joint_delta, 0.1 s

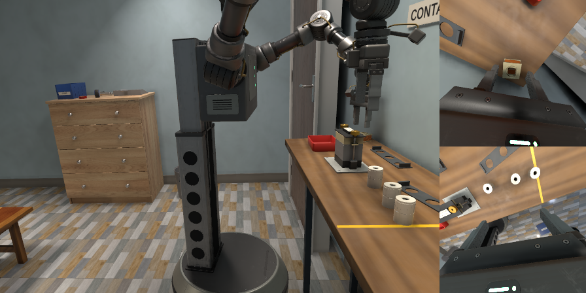R joints -23 136 19 106 -66 37 131, 448 -472 1064, 0 0 -100, 0 -100 0, 110. L joints 119 2 -139 88 -43 30 -158, 573 105 897, -1 0 -100, -43 90 0, 58. Torso joints 660. Base. Camera 277 -1200 1160, -23 94 -27, 97 22 -5

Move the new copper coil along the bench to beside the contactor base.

R500499500501500499500500 L484508515498479479501500
